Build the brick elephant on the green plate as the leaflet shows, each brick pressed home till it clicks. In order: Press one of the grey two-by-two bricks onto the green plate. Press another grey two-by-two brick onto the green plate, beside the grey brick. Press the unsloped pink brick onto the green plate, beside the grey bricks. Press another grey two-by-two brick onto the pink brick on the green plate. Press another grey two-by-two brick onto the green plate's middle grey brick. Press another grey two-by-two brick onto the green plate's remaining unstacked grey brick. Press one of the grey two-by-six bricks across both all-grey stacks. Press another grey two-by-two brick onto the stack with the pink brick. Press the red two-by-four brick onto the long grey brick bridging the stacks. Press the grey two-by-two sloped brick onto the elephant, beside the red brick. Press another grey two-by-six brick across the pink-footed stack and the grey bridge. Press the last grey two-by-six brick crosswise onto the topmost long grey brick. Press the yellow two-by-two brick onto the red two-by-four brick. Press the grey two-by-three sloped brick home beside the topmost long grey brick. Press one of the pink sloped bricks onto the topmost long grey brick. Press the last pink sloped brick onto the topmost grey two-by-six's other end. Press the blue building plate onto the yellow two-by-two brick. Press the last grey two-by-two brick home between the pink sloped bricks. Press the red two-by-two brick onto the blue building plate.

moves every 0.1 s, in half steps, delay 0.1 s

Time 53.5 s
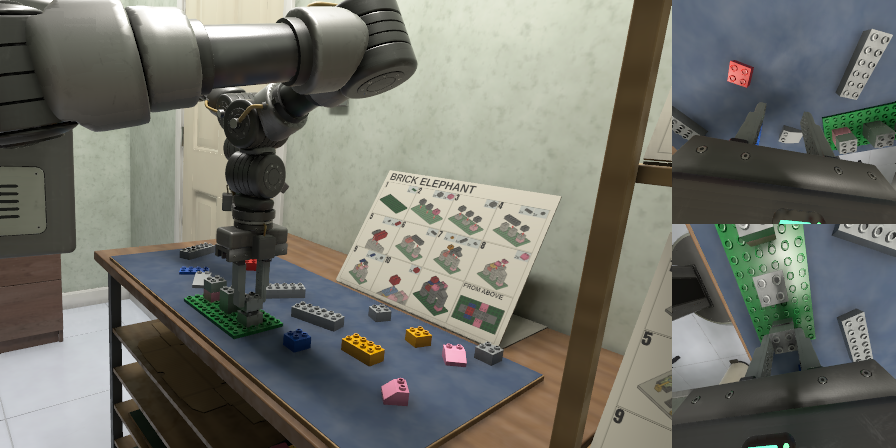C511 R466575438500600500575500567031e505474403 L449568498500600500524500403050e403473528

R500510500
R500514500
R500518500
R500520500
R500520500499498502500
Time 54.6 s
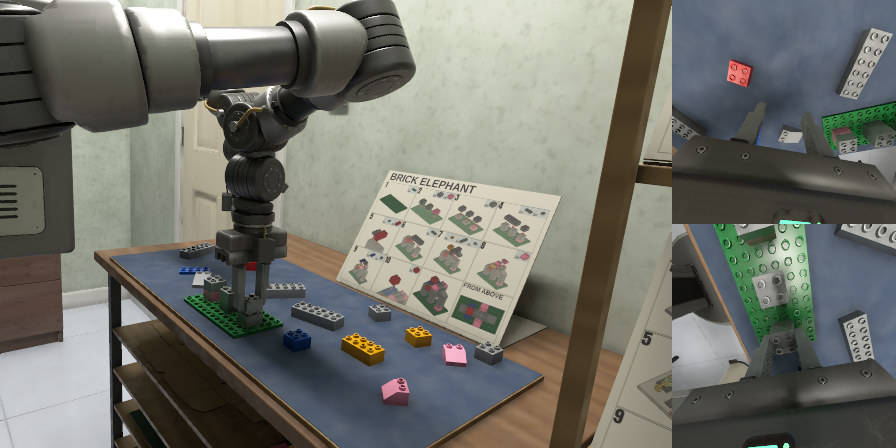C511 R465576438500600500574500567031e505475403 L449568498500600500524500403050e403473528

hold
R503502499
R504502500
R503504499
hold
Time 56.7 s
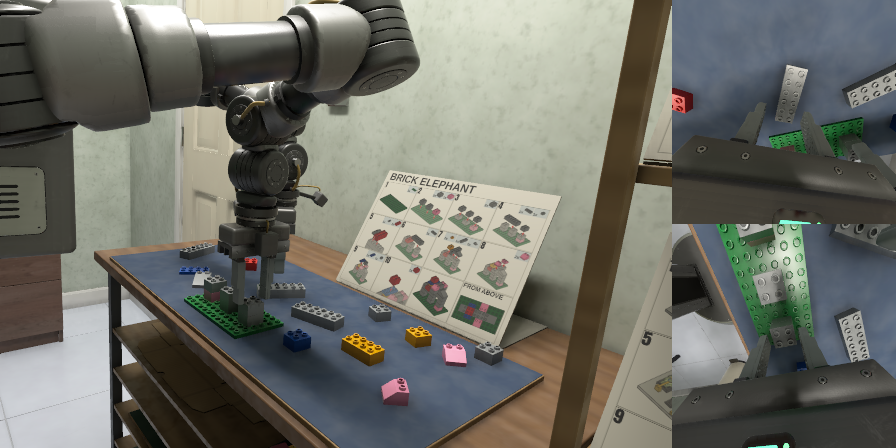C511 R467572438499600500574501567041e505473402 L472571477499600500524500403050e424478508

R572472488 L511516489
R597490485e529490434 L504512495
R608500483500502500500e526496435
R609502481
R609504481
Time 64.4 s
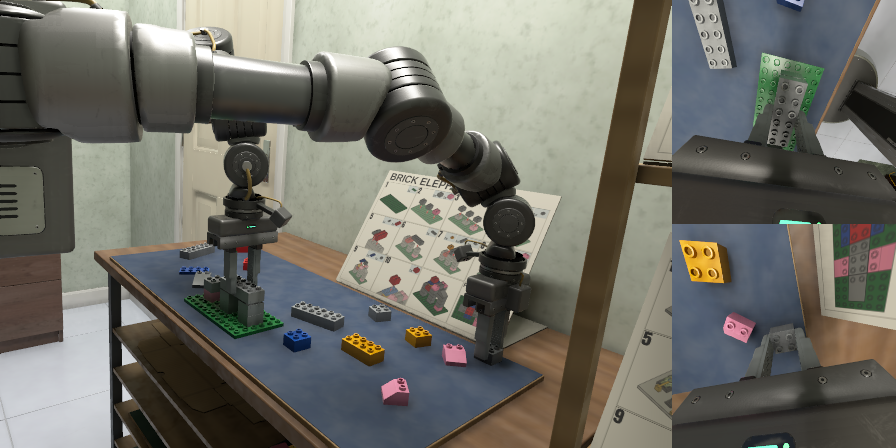C511 R564582423500600500576500565031e514492389 L460571444501600501426501433031e432470488

hold
R500502500499500502500
hold
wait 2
L500510500
R502500501 L500504500500500500510
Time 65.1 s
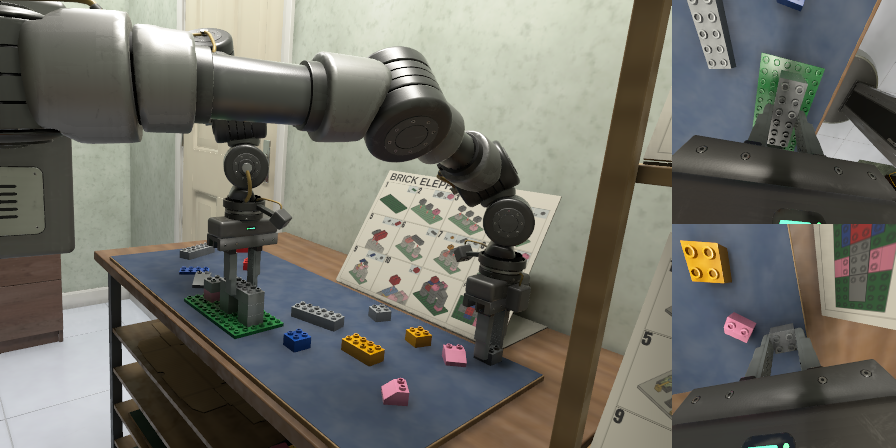C511 R564582423500600500576500565031e514492389 L460571444501600500426501433031e432471488

R499482502500508500500 L500502500
R492462503500518500500 L500500500
R461454510500528500500 L498494499
R430458524500532500500 L497492501
R410468531500534500500 L497482501
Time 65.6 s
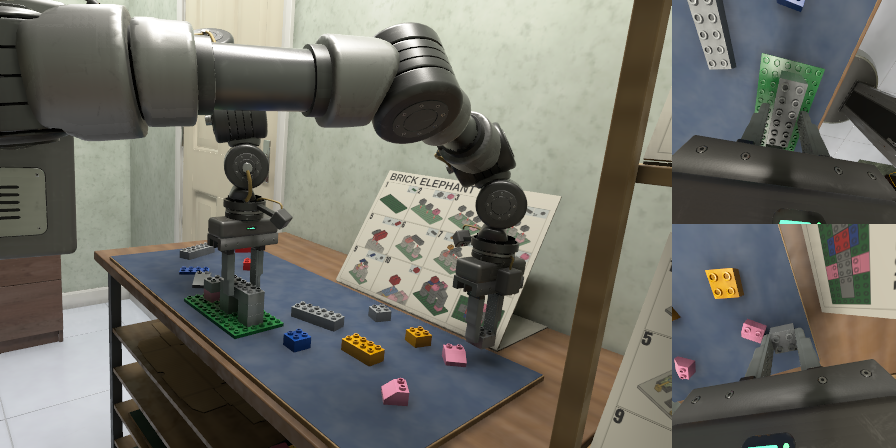C511 R558575425500600500585500552031e515486385 L461571444500600501426501433041e432471488

R396480534499536502500 L499470504
R391486536499538502500 L497462523500492500500
R391488536499538502500 L492460546500484500509
R391490536500536500500e496484505 L487474576500478500500
R392490534499536502500e491478516 L481494600500472500500
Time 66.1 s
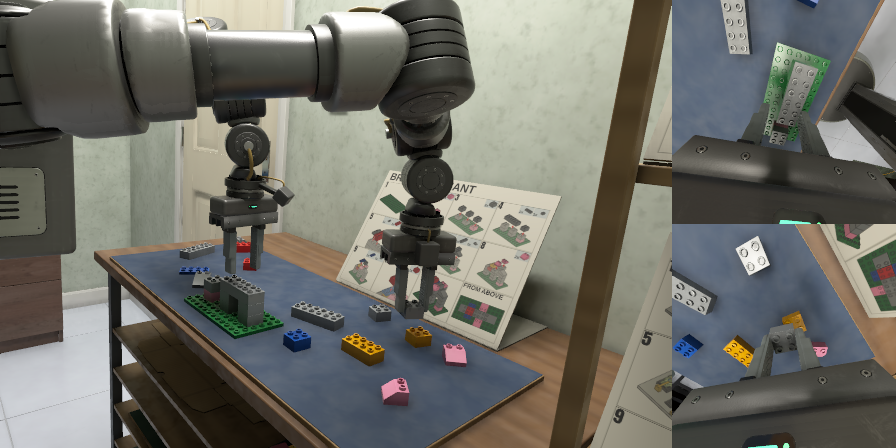C511 R530570434500600500598500520031e517480379 L459562451501600501431501428045e428465493

R389490535499536502500e487474527 L481504611498470499500
R389490535499536502500e482476540 L481508613499470502500
R391490536499538502500 L481510611500470500500
R393490535499538502500 L482510609500468500500
R390490533499536502500e471482557 L483508612500468500500
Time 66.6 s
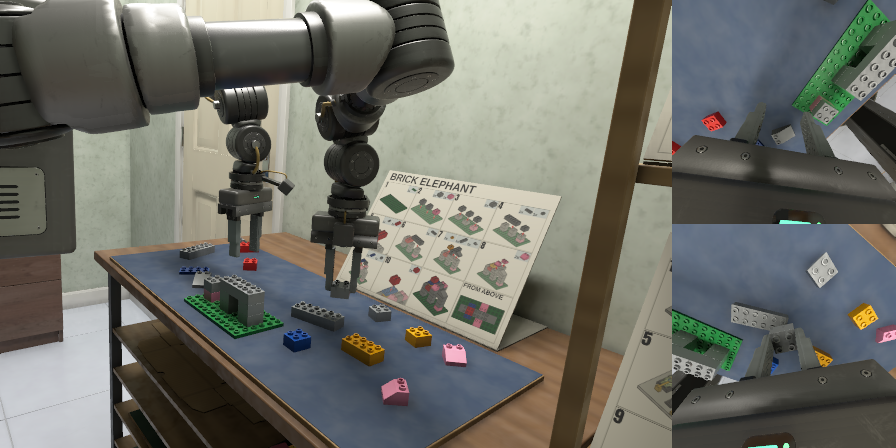C511 R501567444500600500599500485031e513475387 L454564481501600500454500411050e415466515

R392490534500536500500e464476563 L481508611500470500500
R391488536500536500500e464488563 L480506610500470500500
R391488536499538502500e461498566 L481508613502468501500
R393490535499536502500e448486570 L481508611502470501500
R393490535500536500500e442480569 L484508610500470500500
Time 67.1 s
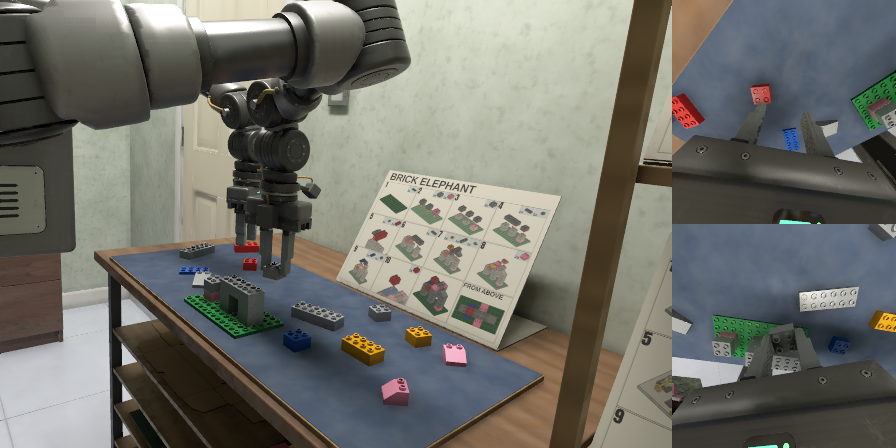C511 R471564453500600500588500453031e503472404 L449566511500600500483500402050e399468530

R397494532500538500500e442488565 L481508611500470500500
R405500529499536502500e446502558 L480508610502468501500
R426512522501530503500 L481508607502468501500
R451524515502522501500 L484508604503470499500
R475524507500512500500 L488512588501470498500e485530516
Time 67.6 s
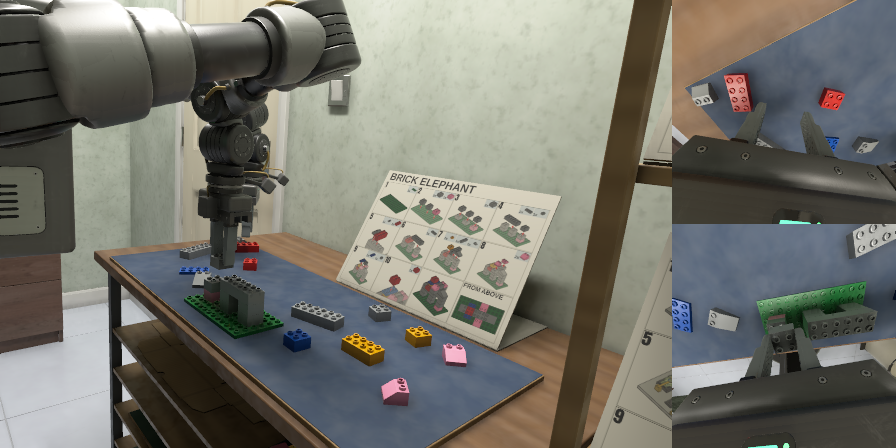C511 R447565461499600500569500428031e488471421 L444568541500600500512500401050e389472538

R490516503 L489516571500470500500e491532512
R497508501 L491518548502476501500
L494518530502482501500
L499514514502490501500
L500510504
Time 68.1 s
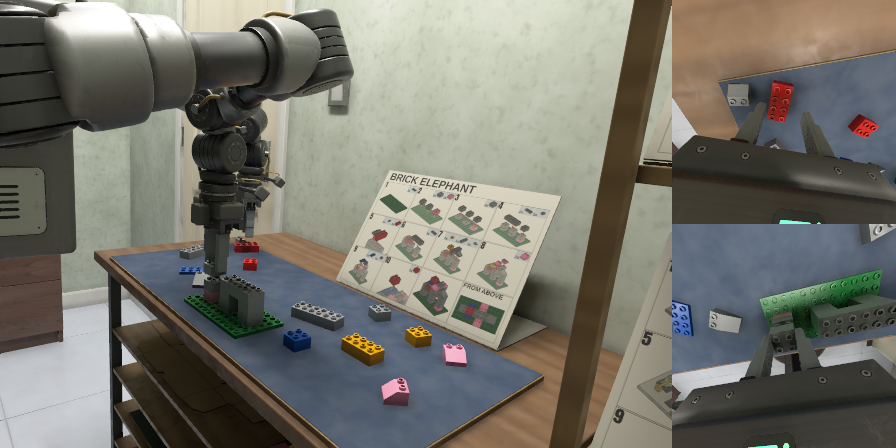C511 R445568462500600500567500426031e486474424 L442573556500600500534500406050e387479540

L500506500501500498500
hold
hold
R501500498
hold
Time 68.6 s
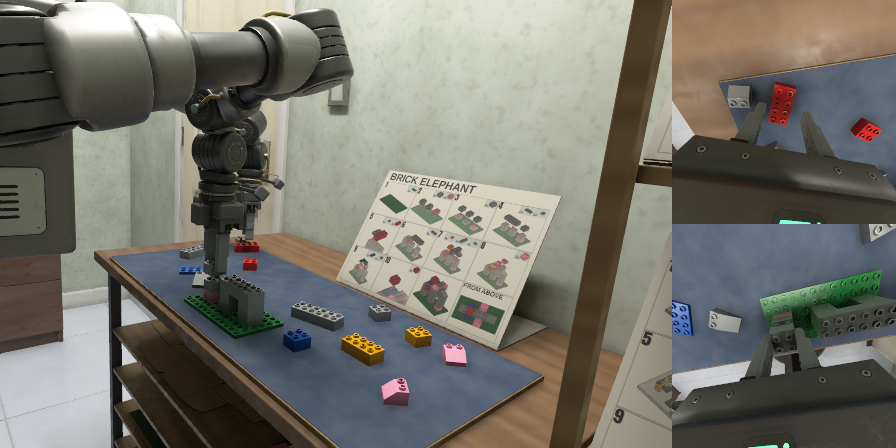C511 R445568462500600500567500426031e486474424 L442574556500600500534500406050e387480540

hold
hold
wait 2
R500502500 L499512502
R502506501 L496526505
R502508501 L496532505
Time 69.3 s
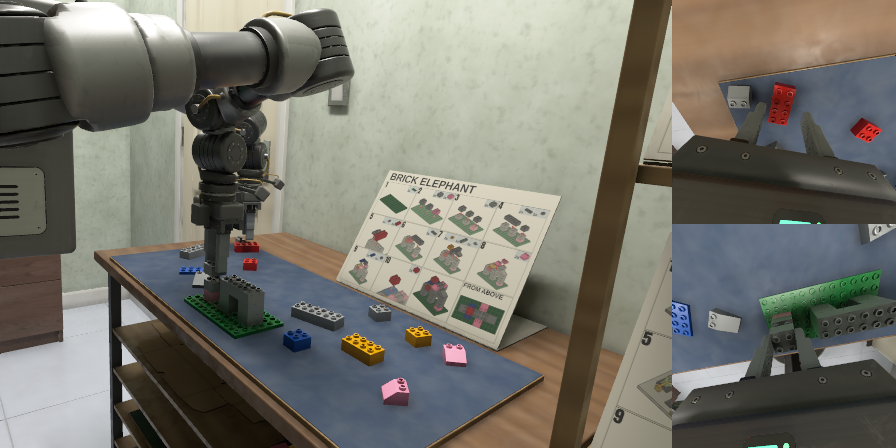C511 R445568461500600500567500426031e486474424 L442575556500600500534500406050e387481540

R500510500 L499530502
R500510500 L500524500
R500510500 L500514500500500500460
R498510499 L498508499500500500460
R498512499 L500506500500500500460
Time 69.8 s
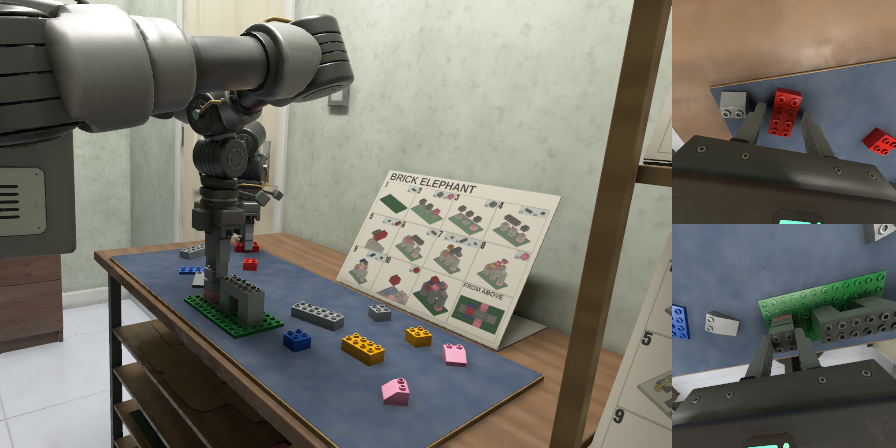C511 R445570462500600500567500426031e486476424 L441582557500600500534500406046e388485541

R498516499 L500504500500500500468
R498516499
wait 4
R500508500
R500504500500500500510 L500500500
R500502500 L501482496500496500500
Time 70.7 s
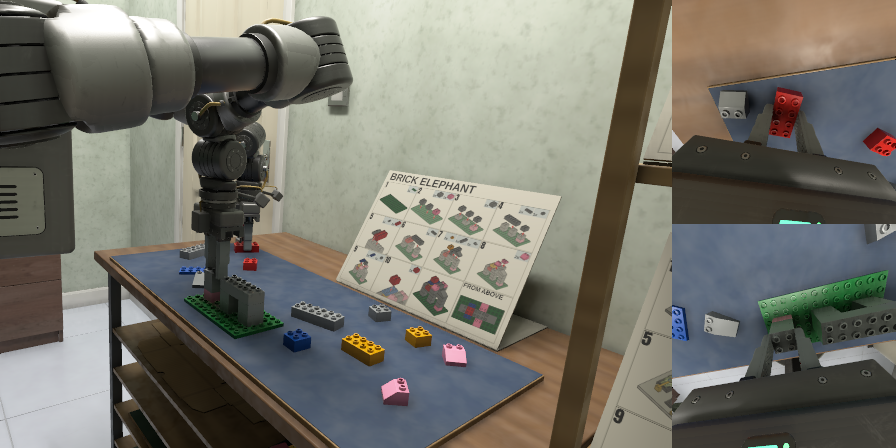C511 R445571462500600500567500426031e486477425 L441582557500600500534500406031e388486541

R500500500 L503464488500494500500
R500498500 L508458458500494500500
R499492497 L513462425500492500500
R499480497 L518470402500490500500
R503470497500502500500 L520480392499490502500
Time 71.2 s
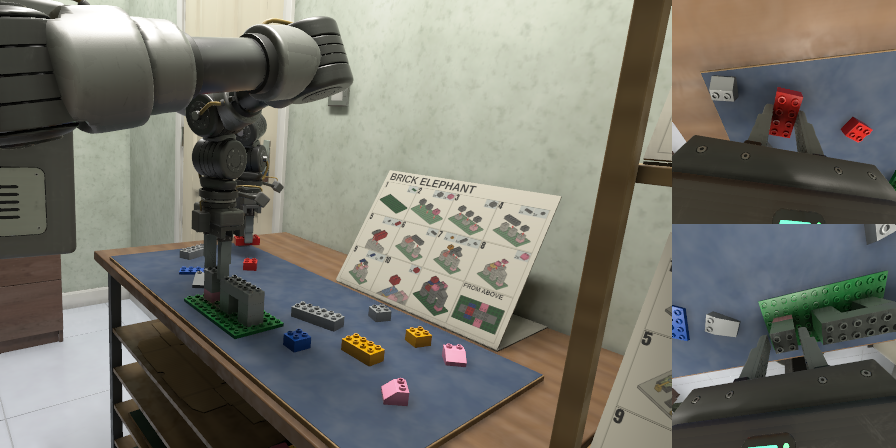C511 R445571462500600500567500426041e486476425 L442575548500600500539500408031e386481541

R525462493500512500500 L519484387499490502500
R549460485500526500509 L519484387498490499500e534486479
R582476473499542502500e547466441 L519484387498490499500
R611492465500552500500e554472429 L522484386498490499500
R623500461500556500500e562492421 L522484386499490502500e556476456
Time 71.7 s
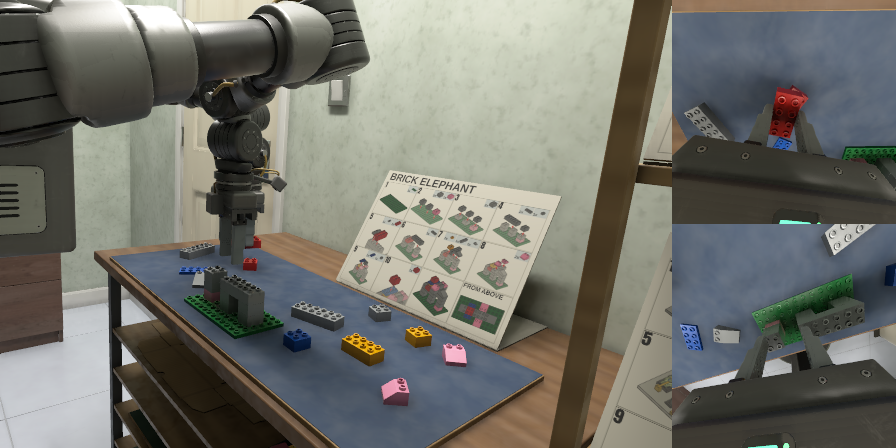C511 R455562458500600500552500414050e493469416 L448569518501600501548500412031e394477536

R623502463500558500500e559506422 L519484387499490502500e559470450
R621504460500558500500e552510424 L519484387498490499500e557482450
R621504460500556500500e544510427 L519484387498490499500
R621504460500556500500 L519484387500490500500
R616506463500556500500 L519484387500490500500
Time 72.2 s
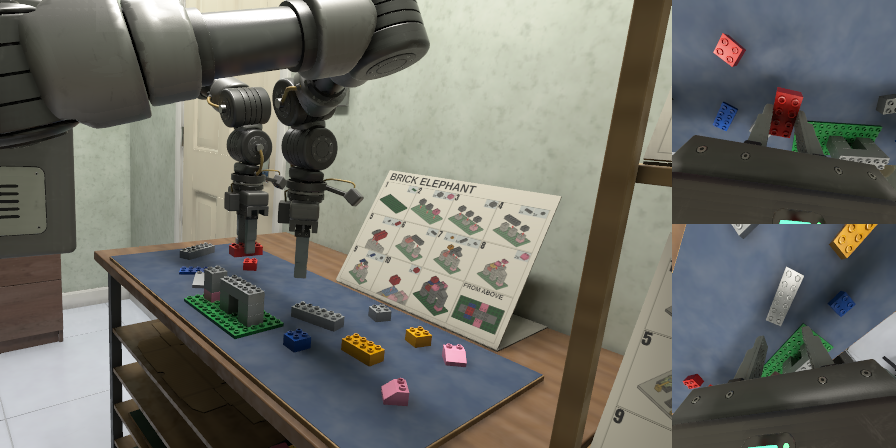C511 R489563448499600500500500400050e508469395 L453565487500600500556500417031e410472523

R601512467498558499500 L520484385497490501500e555472421
R577518475499556497500 L519484389499490502500e551466417
R545520486501546498500 L516486396500490500500
R522520494501534498500 L515490403498490499500
R509512499500518500500 L513500424498492499500
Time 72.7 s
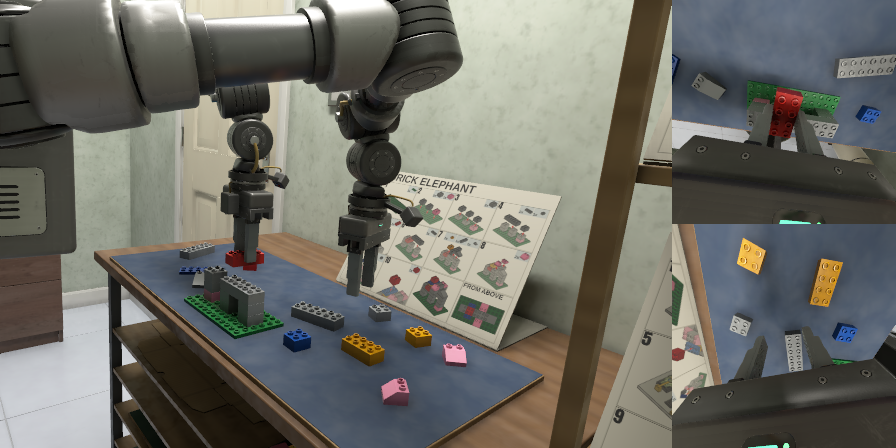C511 R512566440499600500451500413050e514475383 L459561457500600501564501423031e425467502

R501504503 L509510445500496500500
L504514469500498500500
L501514487
L501508498
hold
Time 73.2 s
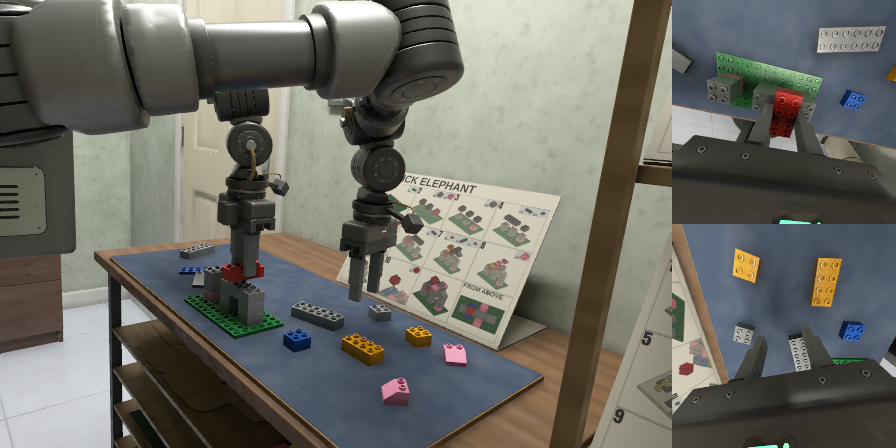C511 R514568440499600500444500417050e514476383 L461563444500600500567500426031e431470491

hold
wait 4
L498502499
L496504499
L496506499
L498508499
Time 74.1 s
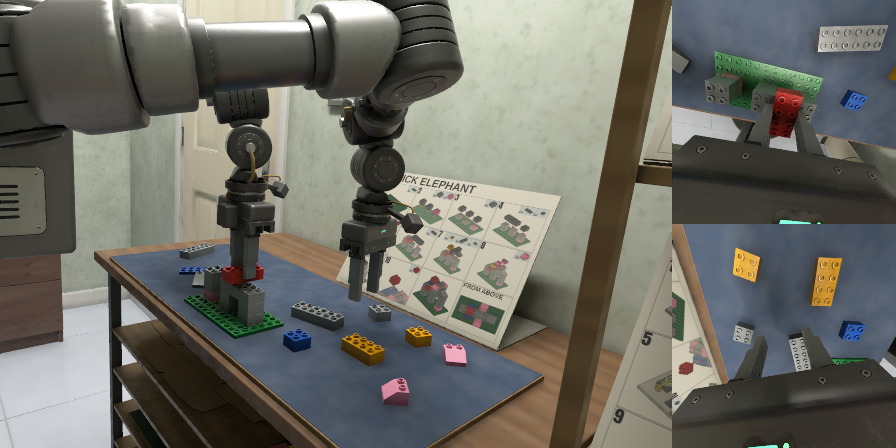C511 R514568440499600500444500417050e514476383 L461564444500600500567500426031e431471491

L500508500
L500508500
L500510500
L498512499
L498516499
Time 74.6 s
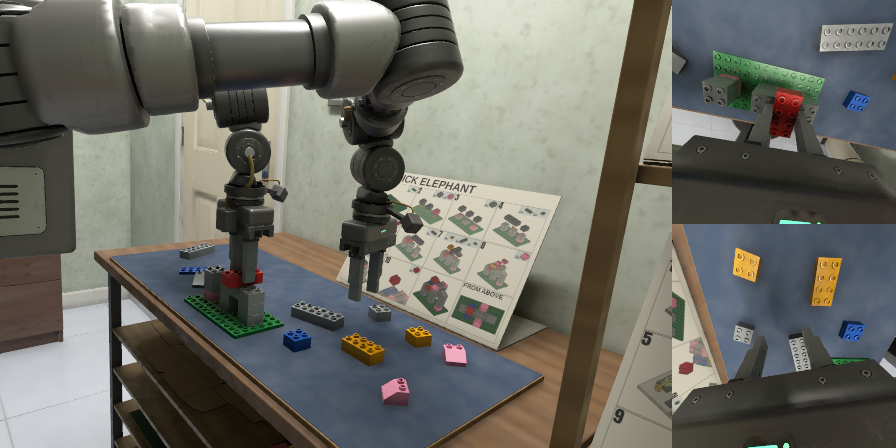C511 R513568440499600500444500417050e514476383 L461566444500600500567500426031e431472491

L498518499
hold
L498514499
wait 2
L500508500500500500500
L500504500500500500510
L500502500
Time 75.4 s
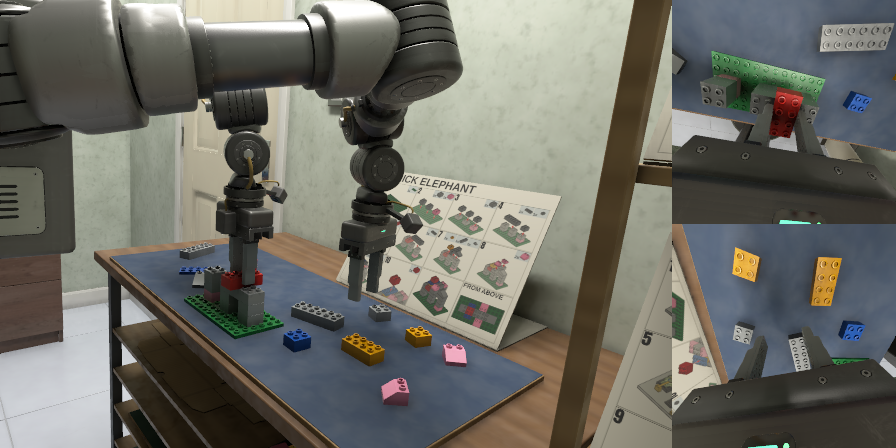C511 R513568440499600500444500417050e514476383 L461566444500600500567500426031e431473491

L500500500
L500498500
L500494500
L500482500
L499470504500498500500
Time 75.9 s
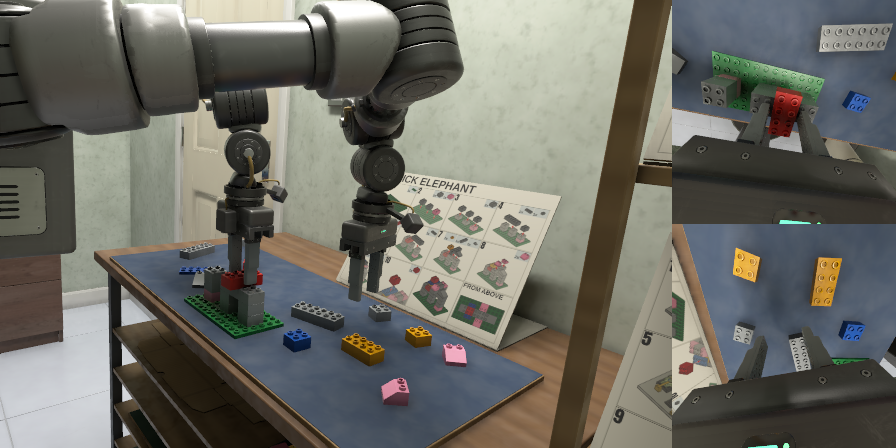C511 R514568440499600500444500417050e514476383 L461565444500600500567500426041e431472491

L494462526500484500500
L489464549500466500509
L483480579500450500500e459476563
L479498606500436500500e449476574
L477508616498430499500e444492581
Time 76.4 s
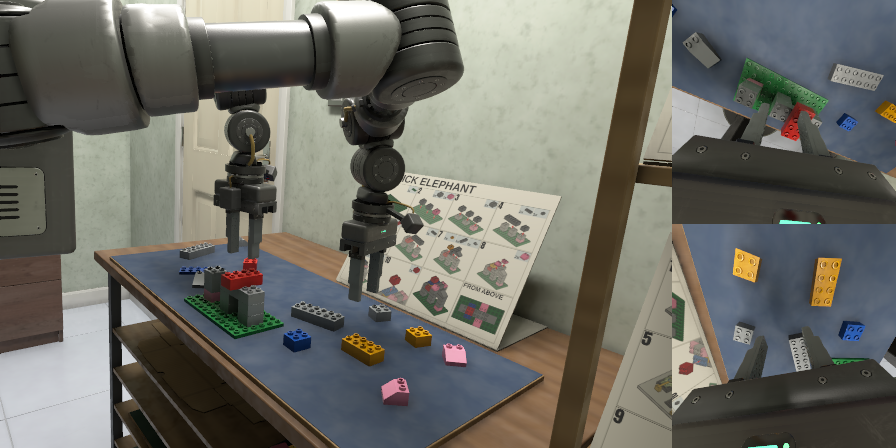C511 R514568440499600500444500417050e514476383 L458558457501600501586500449048e425466500

L477510616498430499500
L478512614500432500500
L477512616500430500500
L478512614500430500500
L477512618499430502500
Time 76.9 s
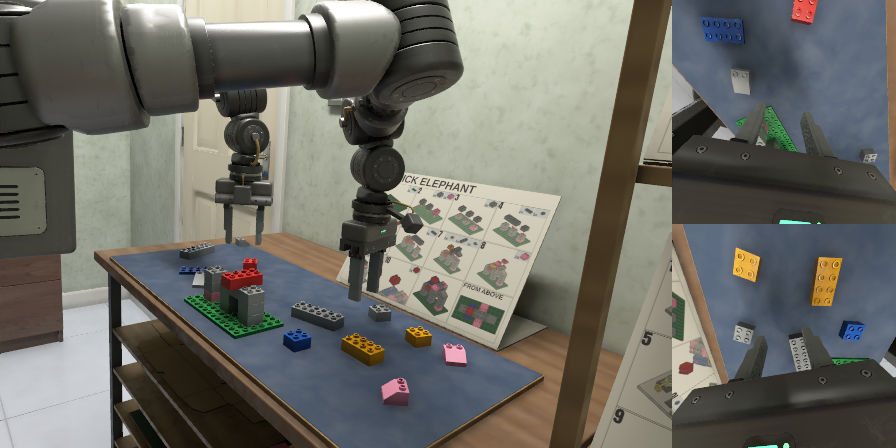C511 R514568440499600500444500417050e514476383 L452561488501600500599499513050e409468522

L477512616500432500500e441514550
L478512614500430500500
L477512616500430500500
L478512614502432501500
L478510614502432501500
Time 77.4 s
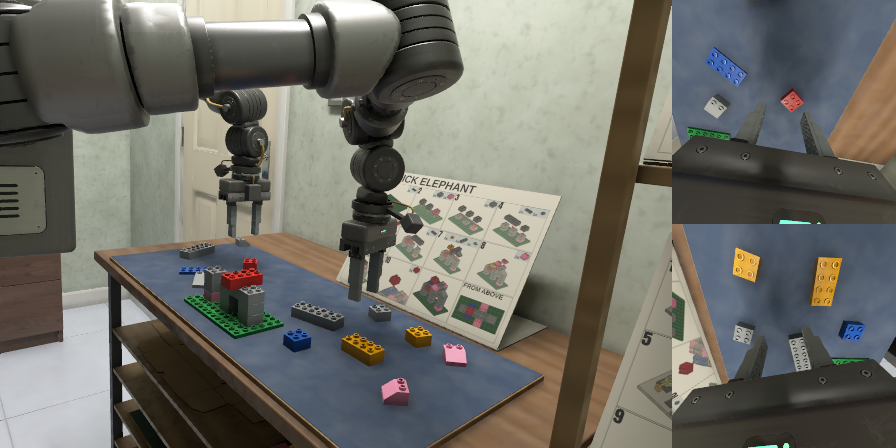C511 R514568440499600500444500417050e514476383 L446564520500600499570500571050e392473536

L478512614500430500500
L477512616500430500500e469516518
L478510614502432501500e478510511
L480510610503430499500
L481512600503432499500
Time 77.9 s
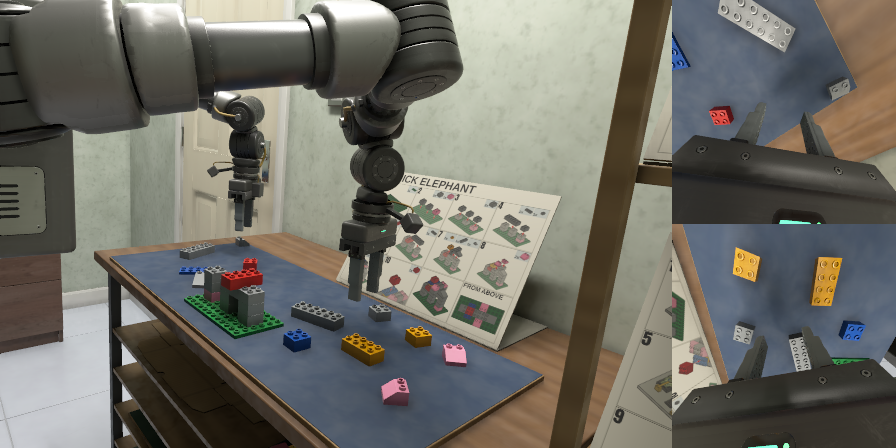C511 R513568440499600500444500417050e514476383 L440567551500600499511501599050e383478542

L484514588502432501500
L487516570500434500500
L492520546500444500500
L497520529502458501500
L499516513503478499500
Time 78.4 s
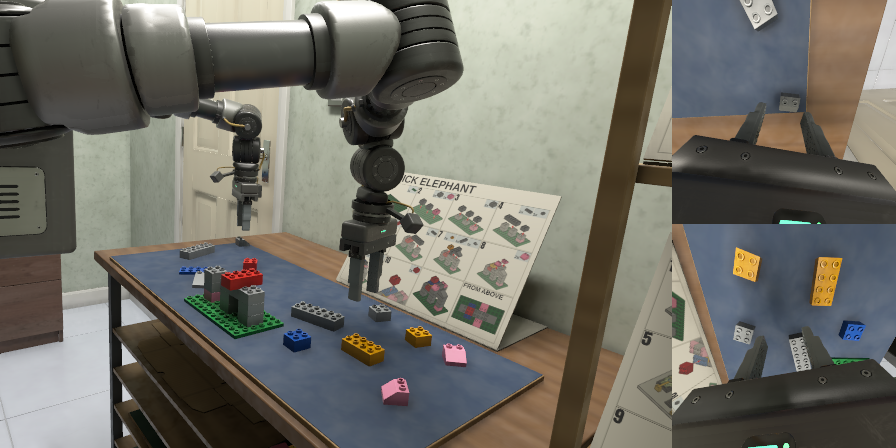C511 R514568440499600500444500417050e514476383 L436572571500600499454501589050e384486542

L500510504
L499504502
L500502500500500500500
hold
hold
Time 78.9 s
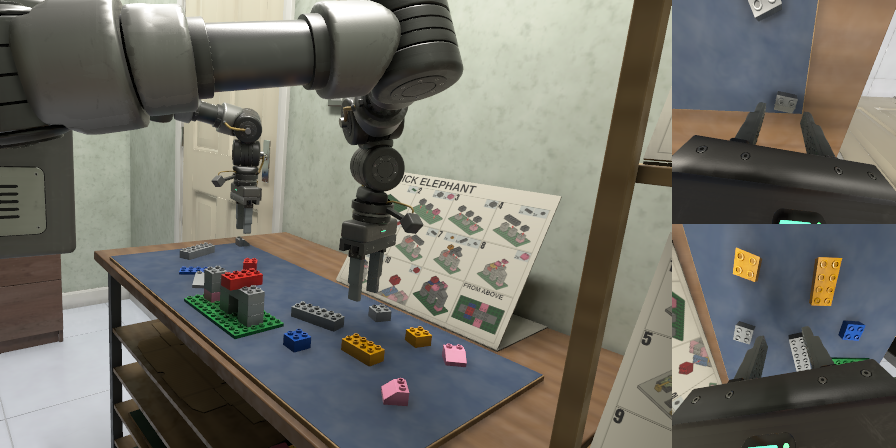C511 R513568440499600500444500417050e514476383 L436574572500600500448500586050e385488542

hold
hold
L498498499
L499498497
hold
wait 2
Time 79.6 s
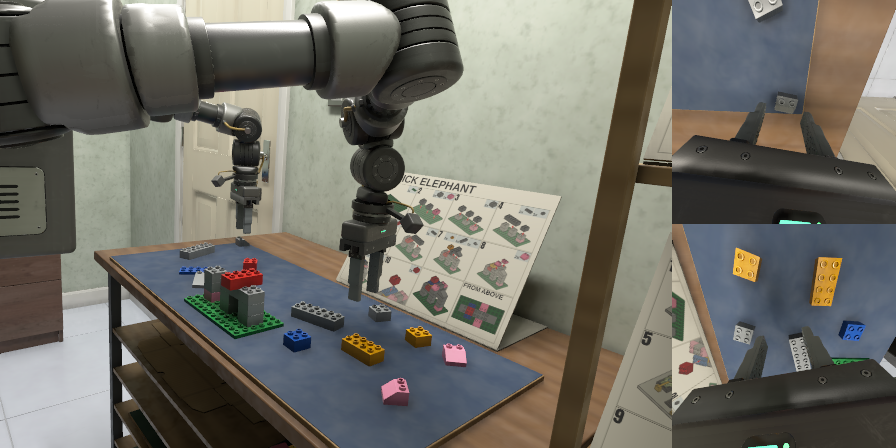C511 R514568440499600500444500417050e514476383 L435574572500600500448500586050e384488542

L499514502
L499528504500498500500
L497532501
L500528500
L500522500
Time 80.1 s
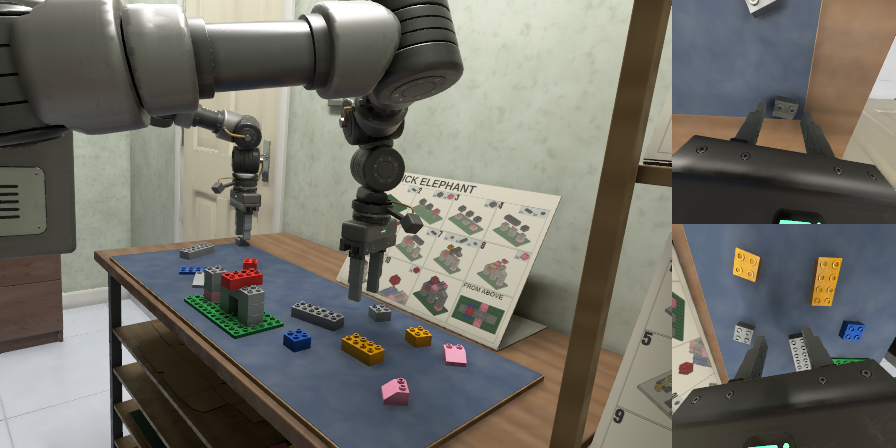C511 R514568440499600500444500417050e514476383 L435579572500600500448500585050e385491542

L498516499500500500460
L500510500500500500460
L500506500500500500460
L500502500500500500460
L500500500500500500468
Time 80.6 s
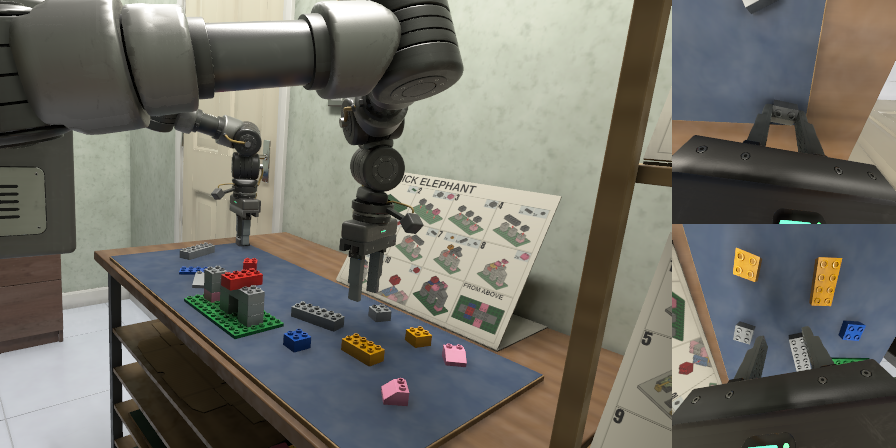C511 R514568440499600500444500417050e514476383 L435583572500600500448500585031e386494542

hold
hold
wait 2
L500480496500508500500
L503460488500516500500
L508456458500524500500e485458505
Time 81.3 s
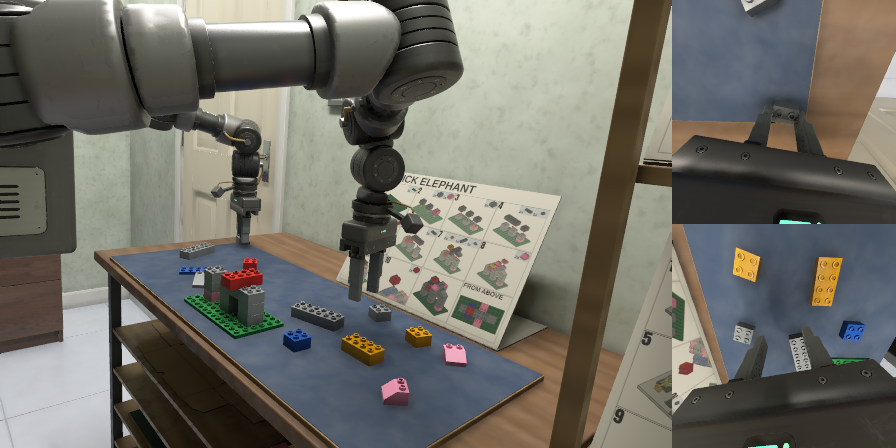C511 R514568440499600500444500417050e514476383 L435580572500600500451500587031e385493542

L515462424500530500500e486456503
L524470398500534500500e494456498
L525478383499534502500e507466492
L528480377499532502500e517478490
L528482376498532499500e528474483
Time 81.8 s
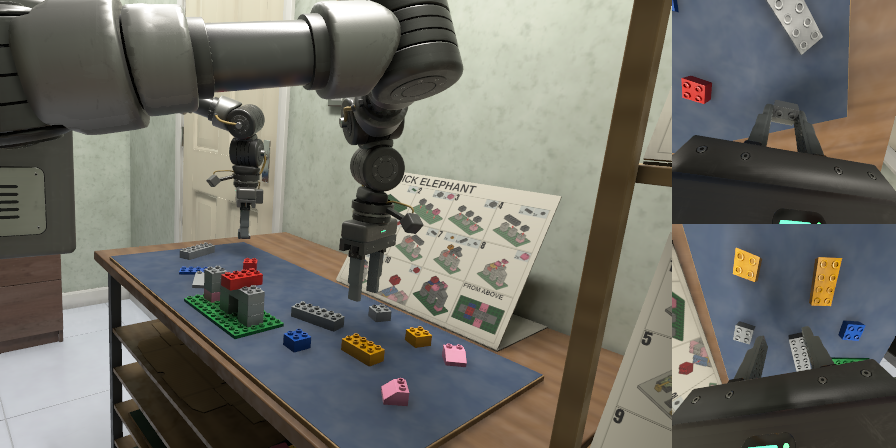C511 R514568440499600500444500417050e514476383 L441571548500600501478499598031e383482542

L528482376498532499500e538462474
L526482375497534501500e547468469
L526482375497534501500e553480465
L528482376499532502500e556486462
L528482376500532500500e562484454
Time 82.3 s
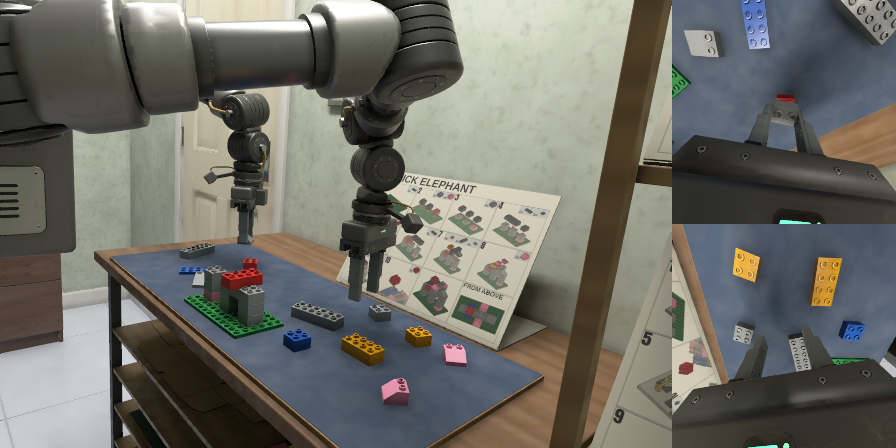C511 R514568440499600500444500417050e514476383 L448566514500600500509500600031e394474535

L529482374498534499500e565482446
L528482376498534499500e568484437
L528482377500532500500
L528482376500532500500
L526482375499534502500
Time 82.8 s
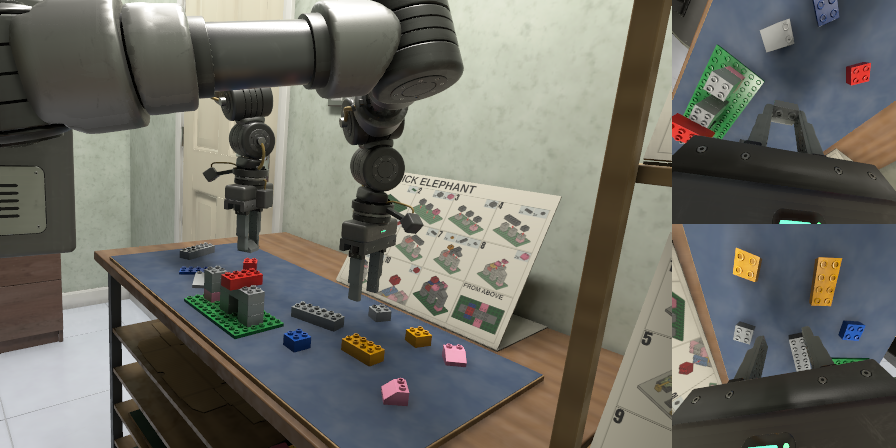C511 R514568440499600500444500417050e514476383 L456562480500600501539499592031e412470520

L526482375499534502500
L527482379498532499500e552482409
L525484389498532499500
L522490401500532500500
L518500423500526500500
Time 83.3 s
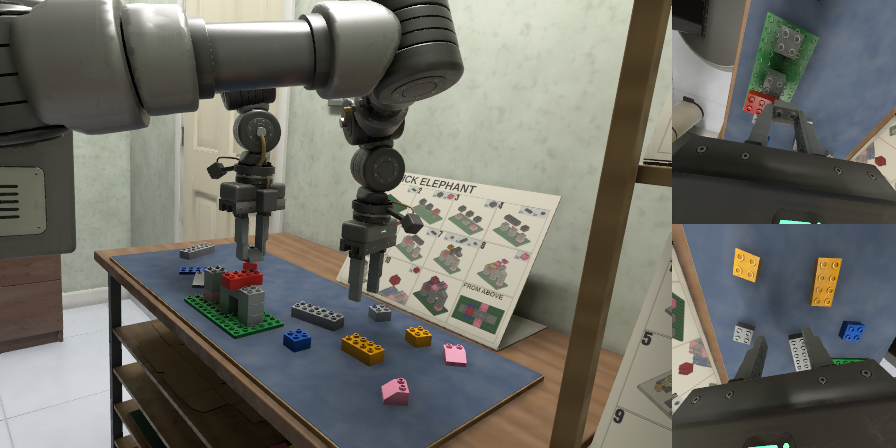C511 R514568440499600500444500417050e514476383 L463557448500600500566500575031e427466496

R500500500 L511510446498518499500
L506514470498510499500
L503512488
L501508496
hold
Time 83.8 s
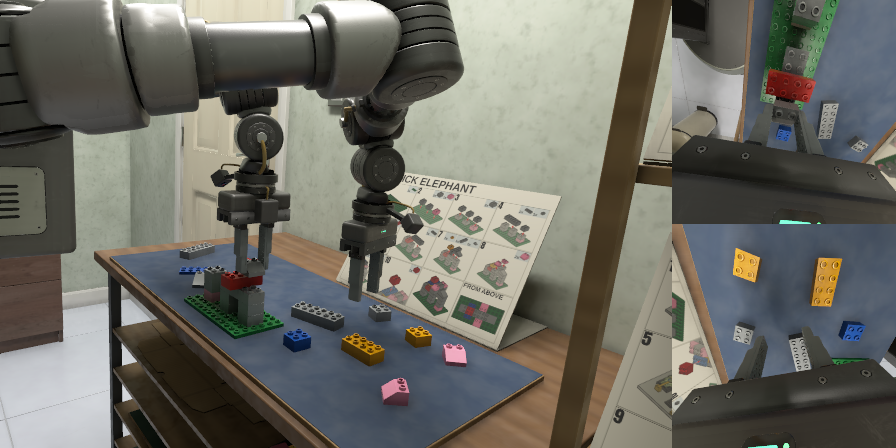C511 R514568440499600500445500417050e514476383 L466560437500600500574500567031e433468484

hold
hold
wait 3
L500506500
L502514501
L502520501
